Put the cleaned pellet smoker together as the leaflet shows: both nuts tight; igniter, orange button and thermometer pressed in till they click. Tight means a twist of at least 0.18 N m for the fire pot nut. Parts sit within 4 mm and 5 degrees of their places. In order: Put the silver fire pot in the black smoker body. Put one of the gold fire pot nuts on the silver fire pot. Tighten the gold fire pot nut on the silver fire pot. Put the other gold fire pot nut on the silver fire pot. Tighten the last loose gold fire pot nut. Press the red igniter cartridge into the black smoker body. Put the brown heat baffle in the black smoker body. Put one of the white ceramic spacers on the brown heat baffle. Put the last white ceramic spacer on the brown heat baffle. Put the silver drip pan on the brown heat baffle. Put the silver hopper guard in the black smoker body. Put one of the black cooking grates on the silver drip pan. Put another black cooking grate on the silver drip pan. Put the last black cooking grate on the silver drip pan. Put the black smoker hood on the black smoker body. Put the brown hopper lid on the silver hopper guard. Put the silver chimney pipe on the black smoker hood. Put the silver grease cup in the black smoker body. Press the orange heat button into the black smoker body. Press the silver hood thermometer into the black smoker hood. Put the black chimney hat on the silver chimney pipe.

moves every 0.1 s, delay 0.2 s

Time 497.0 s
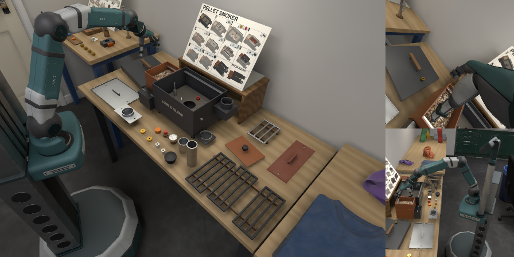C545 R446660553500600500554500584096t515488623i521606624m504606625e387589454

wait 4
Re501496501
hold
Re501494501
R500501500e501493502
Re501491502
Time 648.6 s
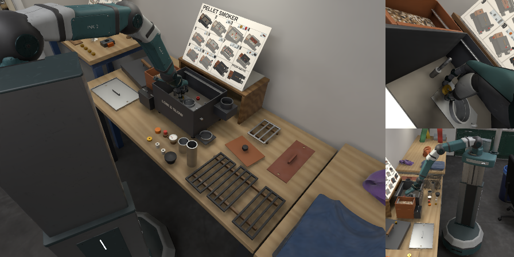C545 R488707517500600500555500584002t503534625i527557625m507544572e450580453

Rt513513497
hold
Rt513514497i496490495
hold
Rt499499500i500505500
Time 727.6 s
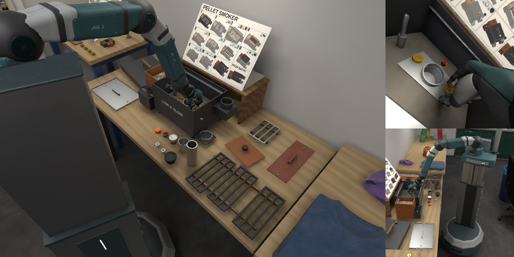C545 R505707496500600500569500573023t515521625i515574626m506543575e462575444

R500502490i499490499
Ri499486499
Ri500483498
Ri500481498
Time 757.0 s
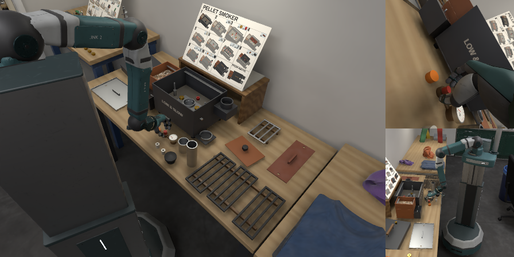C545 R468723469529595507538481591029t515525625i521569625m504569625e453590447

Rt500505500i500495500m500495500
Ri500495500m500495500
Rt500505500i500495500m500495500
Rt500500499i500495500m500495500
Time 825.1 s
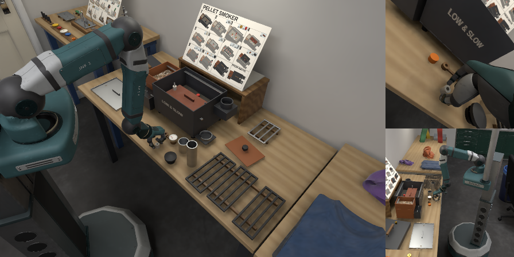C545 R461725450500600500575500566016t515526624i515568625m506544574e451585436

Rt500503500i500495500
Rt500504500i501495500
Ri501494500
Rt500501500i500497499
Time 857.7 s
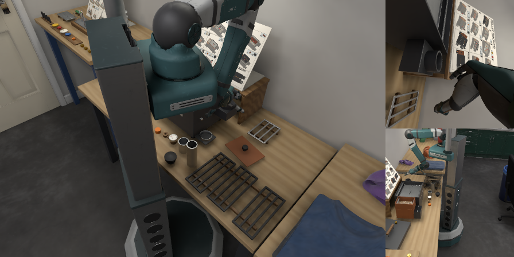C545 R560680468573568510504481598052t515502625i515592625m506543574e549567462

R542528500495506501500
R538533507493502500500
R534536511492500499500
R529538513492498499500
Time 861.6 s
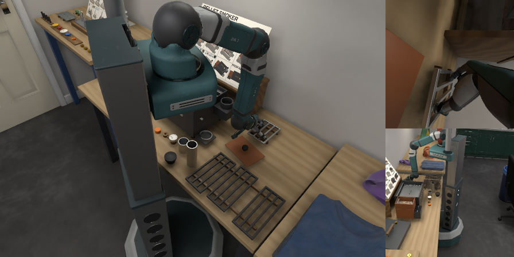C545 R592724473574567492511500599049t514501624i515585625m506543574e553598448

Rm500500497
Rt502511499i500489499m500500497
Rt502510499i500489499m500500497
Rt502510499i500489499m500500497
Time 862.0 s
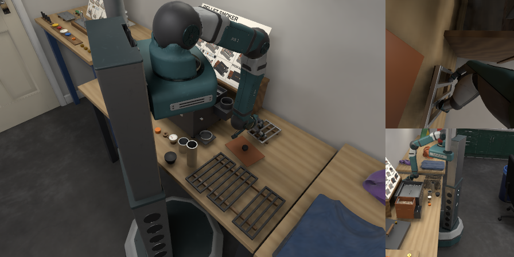C545 R592724473574567492511500599037t514509625i516579626m506543571e553598448

Rt502511499i501488498m500500497
Rt502512499i501488498m500500497
Rt501512498i501489498m500500497
R501500500500501501500i501489498m500500497
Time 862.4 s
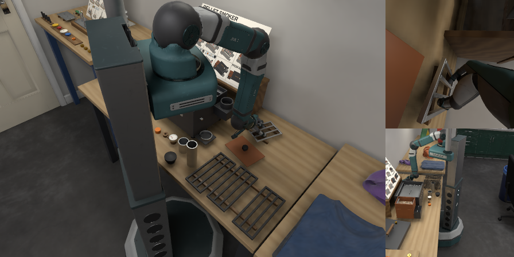C545 R592725473574567492511500599027t515516624i516571625m506544567e553598448

R501500500501502502500t501512498i501489498m500501498
R501500500501502503500i501488498m500501498
R501500500500502504500m500501499
R501499499501502504500t501507500i501492499
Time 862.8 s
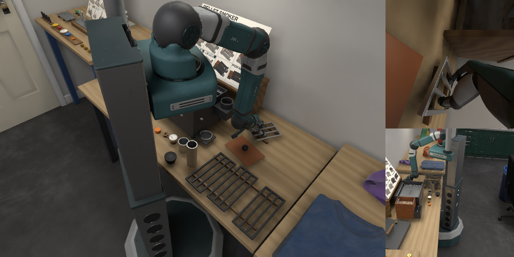C545 R592725473573568492512499599025t515517624i515571625m506544564e553597448

R501500499501502504500t501504500i501495499
R501500500501502504500m500500501
R501500500501502504500m500500502
R501500499500502504500i500495499
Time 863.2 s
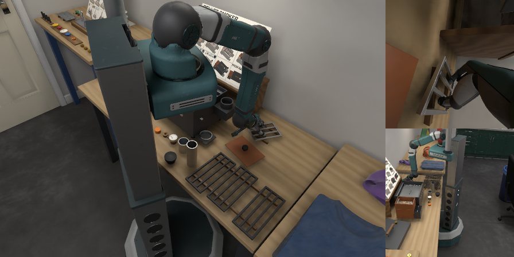C545 R592725473569572490515499599026t515517624i515571625m506545563e554596449

R502500499501502503500
R502500500501503503500m500500501
R501500500501503504500
R501500500500502504500t501507499i501494499
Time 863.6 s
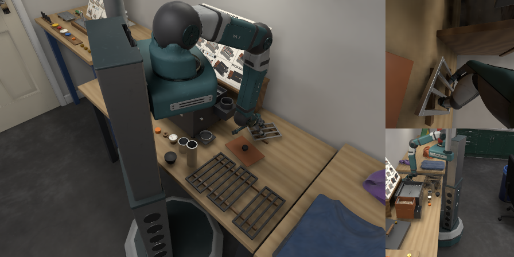C545 R592725473564576489519499598027t515516624i515571625m506545565e554594449

R501500500500502504500t501508499i501493499m500500499
R501500500501503504500t501509499i501492499
R501500500501503503500t502508499i501493499m500500498
R502500500501503503500t502506499i501494499
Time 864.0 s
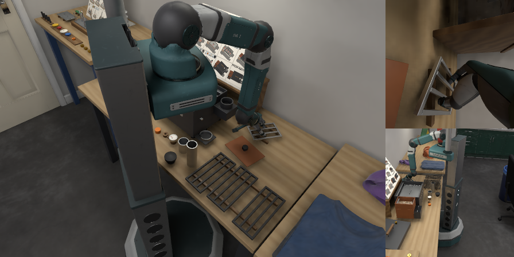C545 R592725473560579487522500598026t515517624i515570625m506545565e555592449

R502500499500503504500t502508499i501493499
Rt501506499i500494499
Rt501505499i500496499m500500501
Rt501505500
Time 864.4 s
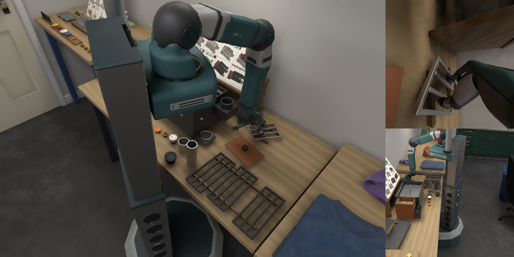C545 R592725473554583486526500597026t515517624i516570625m506545563e556591449

Rm500500502
hold
hold
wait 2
R501500500501503504500
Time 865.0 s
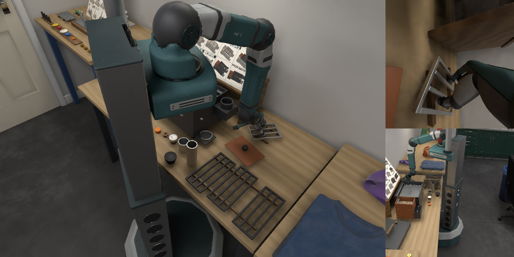C545 R592725473554583485526500597026t515517624i515571625m506545565e556591449

R502500500502506507500
R502500499503508508500
R502500499503508508500t502506499i501494499
R502500499503508508500t503508499i501492499m500500499
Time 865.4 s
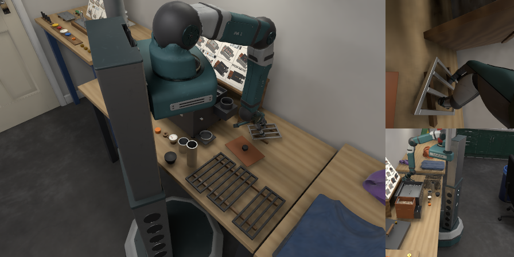C545 R592725473546587484533500594026t514517625i515571625m506545565e556589449

R502499499503508508500t503509499i501491499
R502499499503508507500t503510498i501490498m500500498
R502500499503509507500t502512499i501490498
R502500500504509507500t502512498i501489497
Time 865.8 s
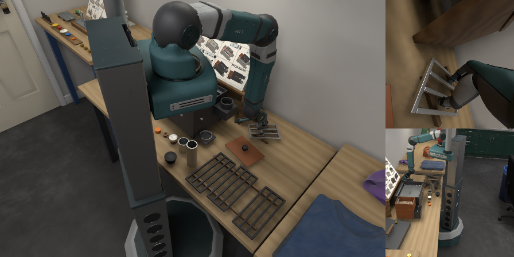C545 R592725473534593483544500590026t515517624i515570625m506545564e557587448

R502500500504509506500
R502500499503507505500i501490498
R502500499502506504500
R501500499501504503500
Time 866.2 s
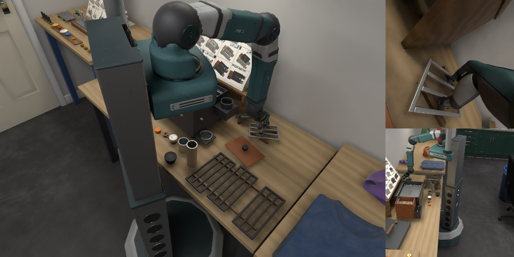C545 R592725473523596485555500583025t515517624i515569625m506545563e558586448

hold
hold
Rt501507499i501493498m500500499
Rt500504500i500496499m501500500
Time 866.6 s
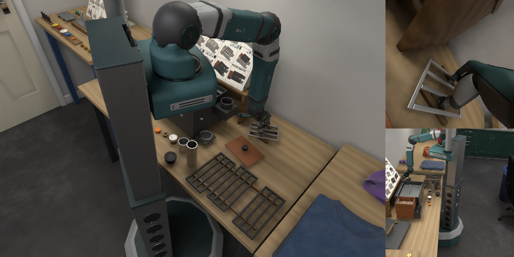C545 R593725473520597485558500582025t515518624i515570625m506545563e559585448

Rm500500501
Rm500500502
Rm500500502
Rt500503500i500496500
Rt500501500i500499500m500500499
Rt500499500i500501500
Rt500498500i500502500
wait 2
R500500500500500499500t500501500
R499500500499497497500
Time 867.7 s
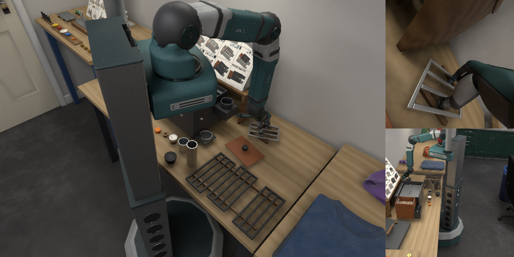C545 R593725473520597485558500582029t515515625i515572625m506545564e559585448

R497500499497493495500t500502500i500502500m500499503
R497500499496492494500i500503500m500500506
R497500499496492494500m500500506
R497501500497492494500m500500505
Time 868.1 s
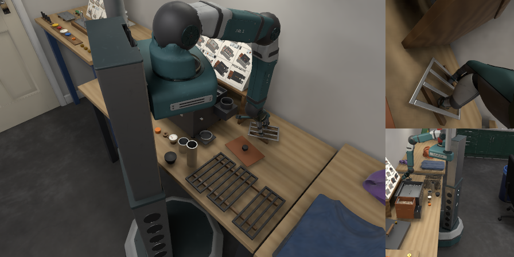C545 R592725472528595484551500586028t515517625i515574625m506544566e558586448

R498501500497492493500t500501500m500499504
R499501500497491492500m500499504
R499500500497492492500
R499500499497492493500
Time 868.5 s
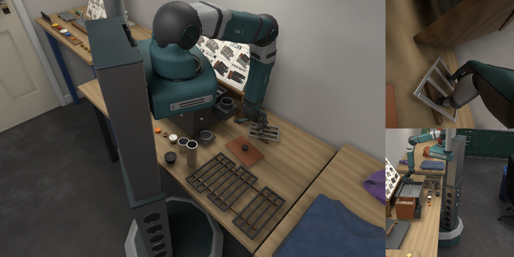C545 R592725472539590484539500592027t515517625i515575625m506543572e557588449

R498501499497493493500
R498501500498494493500
R499500500499495495500
R500500500499498497500
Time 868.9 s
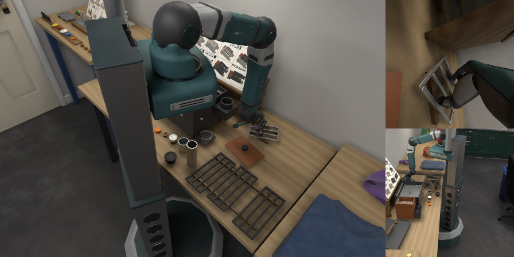C545 R591725472551585485529500596027t515518625i515576625m506543574e556590449

hold
R500500500500500500500
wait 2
Rt500506500i500495500
hold
Ri500495500
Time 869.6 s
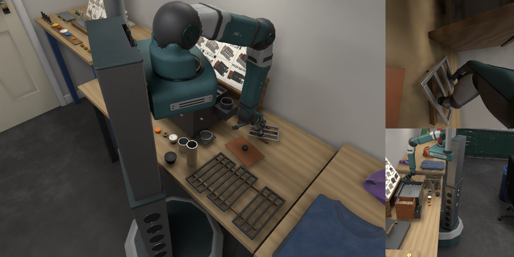C545 R591725472553583485527500596027t515518625i515576625m506543574e556591449

Rt500501500i500499500
Rt501511498i502489498m500500499
Rt502522494i503479494m500500497
Rt503530491i504472491
Rm500500497
Rt502529491i504472491m500500497
Rm500500497
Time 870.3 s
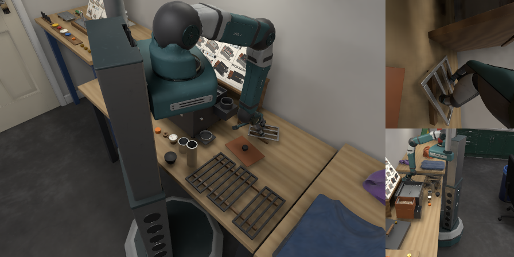C545 R591725472553583485527500596019t515523624i515571625m507543570e556591449

R500496500m500500497
R500490500
R500484500m500500497
R498480498
R497480497
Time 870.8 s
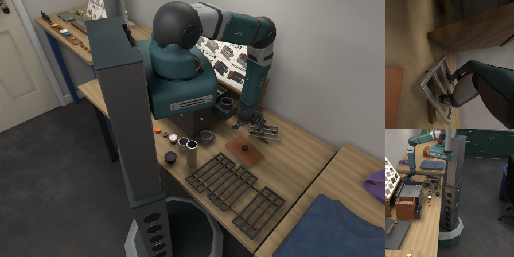C545 R591722472553583485527500596019t515523624i517570625m507543567e557587450

R497483496t503529490m500501498
R498488497
hold
Rt504528491m500501499
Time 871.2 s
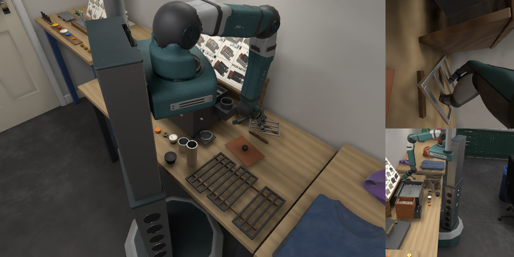C545 R590714471553583485527500596019t515523624i517571625m507544564e558579451

hold
R500499499
hold
hold
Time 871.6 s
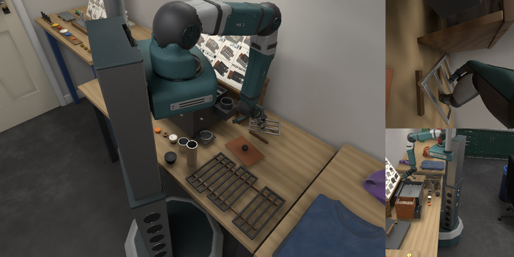C545 R590714471553583485527500596020t516523624i517571626m507545563e558579450

hold
R500482500
R499464500
R497454498
